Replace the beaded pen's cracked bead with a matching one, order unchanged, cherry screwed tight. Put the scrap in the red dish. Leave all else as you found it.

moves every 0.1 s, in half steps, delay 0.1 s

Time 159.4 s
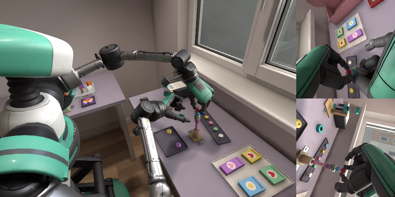C535 R526608365585553503497500600041t515508625i515585626m507543574r490540566l479539560e494600259 L541606373506596526436484575005t516468624i516441626m507455563r490457556l478458551e452561420

L500502500
hold
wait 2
R503518505500500496500t500503500i500496500 Lt501484495i503516494
R508536509501500490500 Lt501483494
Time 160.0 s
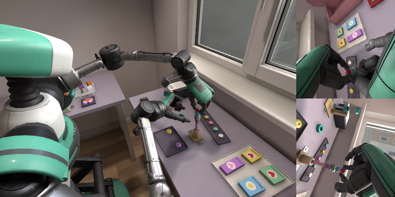C535 R526608365585553503497500600041t515508625i515585626m507543574r490540566l479539560e494600259 L541607373506596526436484575005t516468624i516441626m507455563r490457556l478458551e452561420

R512552512502500487500t500503500 Li503517494
R514554512501500486500t500503500i500495500
R514558515500500484500t500503500i500495500
R514558515501500483500t500503500i500495500e487526505
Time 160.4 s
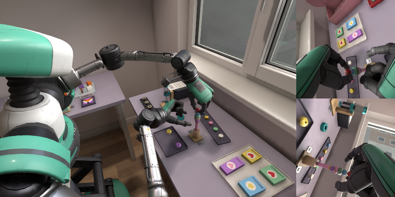C535 R529618368589545503497500600034t515512625i515579626m507543574r490540566l479539560e491607260 L541607372506596526436484575005t515467624i516441626m507455563r490457556l478458551e452561420

R519554512501500483500t500503500i500494500
R525546511501500486500t500504500i500494500 L498500501
R530536508t500504500i500493500
R531526505501500497500t500505500i500493500 L498500501
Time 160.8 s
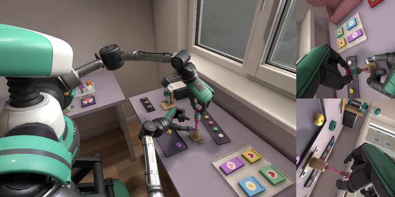C535 R533628370594535502497500600026t515516625i515572626m507543574r490540566l479539560e489611261 L541607373506596526436484575005t515467624i516441626m507455563r490457556l478458551e452561421

R532516502t500505500i500493500
R529512501t500505500i500493500 L497502499
R524506502t500505500i500493500
R519504500t500506500i501493500 L497500502
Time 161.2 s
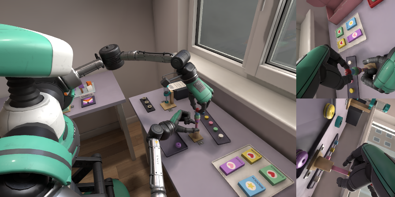C535 R540632371594534502498500600017t515522625i515563626m507543574r490540566l479539560e489611262 L541607372506597526436484575005t515467624i516441626m507455563r490457556l478458551e452561421

R510502501t500506500i501493500
Rt500506500i501493500
Rt500506499i501493499 L500500500
Rt500506500i501494499
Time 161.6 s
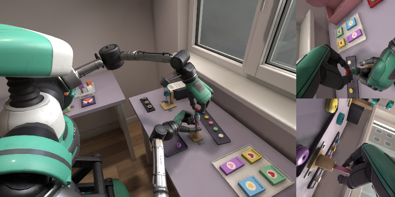C535 R541632371594534502497500600006t515529625i516556627m507543574r490540566l479539560e489611262 L540607373506597525436484575005t515467624i516440626m507455563r490457556l478458551e452561421

Rt500506500i500497499
Rt500505500
Rt500506500
Rt500505499i501492498
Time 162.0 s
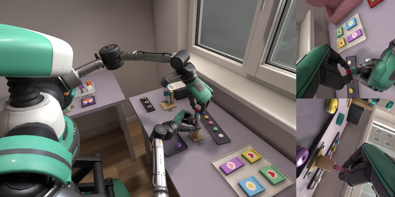C535 R541632371594534503497500600000t515534625i516554626m507543574r490540566l479539560e489611262 L540607373506597525436484575005t515467624i516440626m507455563r490457556l478458551e452561421

Rt501511496i502485495m500500498r500500497l500500498
Rt502517493i504479492m500500497l500500497
Rt502517493m500500497r500500497l501500497 Lt501489497i501511497m500500501
Rm500500497r500500497l501501497 Lt500500499i500500499m500500502r500500502l500500501
Rm500500497r500500497 Lt500505500i500496500r500501502l500501502
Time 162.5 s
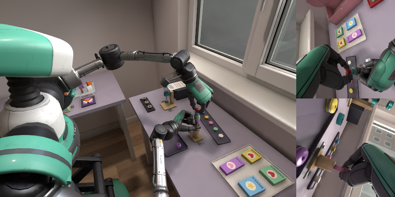C535 R542632371594534503497500600000t515535624i516552626m507543571r490540563l479539557e489611262 L540607373506597525436484575005t515467624i515440626m507455563r490457556l478458551e452561421

Rm500500497r500500497l500500498 Lm500500503r500501503
Rm500500497r500500497l500500498 Ll501501502
Lt501501500i499499500m500500502r500500502
Rm500500497r500501497l500501498 Lm500500502l501500502
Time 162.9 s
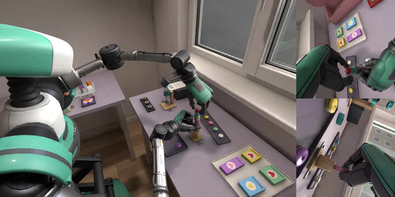C535 R542632371594534503497500600000t515535624i517551626m507543567r490540559l479540554e489611262 L540607373506596526436484575011t515472624i516436626m507455567r490458559l478459553e452561421

Lt501497499i500503499r500500501
Lt501491498i501510498r500500501
Rm500501498r499501499l500501499 Lt501485497i502516497m500500501
Lt498486497i503517496r500500501
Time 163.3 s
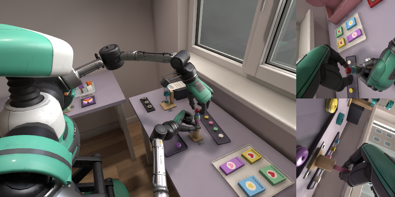C535 R542632371594534503497500600000t515535624i517551626m507543565r490541557l479541552e489611262 L541607373506597526436484575006t516467623i515438626m507455568r490458561l479459555e452561421

Ll500500501
Rm500501499r500501499 L497500499t498488497
Lt499488497i503516495m500500501
Lt499487497
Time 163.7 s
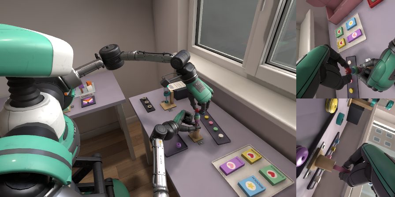C535 R542632371594534503497500600000t515535624i517552626m507545563r490542556l478542552e489611262 L540607373506597525436484575004t513466624i516439626m507455569r490458562l479459556e452561421

Lt500486496i503516494
hold
Lt501486496i502516494
Lt502485497i501516495
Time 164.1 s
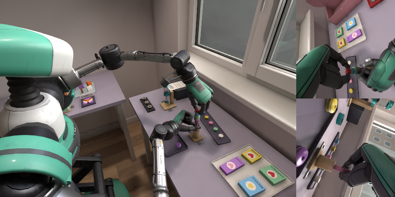C535 R542632371594534503497500600000t515535624i517552626m507545563r490542556l478542551e489611262 L540607372506597525436484575003t509465624i519440626m507455570r490458562l479459556e452561421

Lt498499501i503503500
Lt498502501i503501500r500500501
Lt498504500i504499499
Lt500504499i502499499
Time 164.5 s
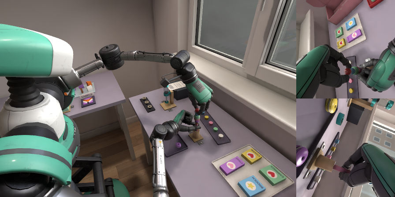C535 R542632371594534503497500600000t515535624i517552626m507545563r490542556l478542551e489611262 L540607373506597525436484575002t506465625i524440627m507455570r490458562l479459556e452561421

Lt503505499i497497499
Lt507504500i492497500
Lt510503500i490498500
Lt508500500i493501500
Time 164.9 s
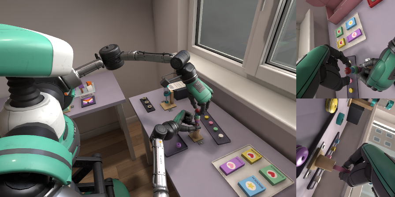C535 R542632371594534503497500600000t515535624i517551626m507545563r490542556l478542551e489611262 L540607373506596526436484575009t508470624i522436626m507455570r490458562l479459556e452561421

Lt505494499i498507499
Lt502488497i501513497
Lt501485497i502517496
Lt497488497
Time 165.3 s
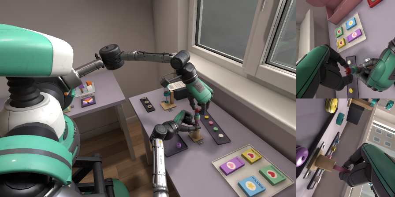C535 R542632371594534503497500600000t515535624i517551626m507545563r490542556l478542551e489611262 L540607373506597526436484575005t516467623i516438626m507455570r490458562l479459556e452561421

hold
hold
Li503516495
Lt500488497
